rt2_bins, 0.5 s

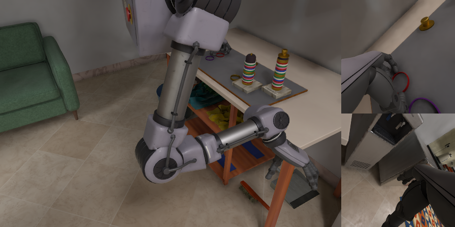R 299 -288 700, -8 -23 -97, 89 -46 3, 96, tips 15 -12 123, 26 105 124, 5 106 125, -16 106 122, -40 102 103. L 474 628 673, 0 0 -100, -100 -1 0, 29, tips 15 -16 109, 24 -76 110, 5 -44 74, -11 -40 66, -27 -38 59. Base. Camera -166 -733 1363, 19 78 -59, 96 -26 -4

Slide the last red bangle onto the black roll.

0 128 128 128 128 128 128 0 128 128 128 128 128 128 128 128 128 128 128 128 128 128 128 127 117 150 128 128 128 219 128 126 127 128 130 127 128 128 125 128 128 126 128 128 126 128 128 128
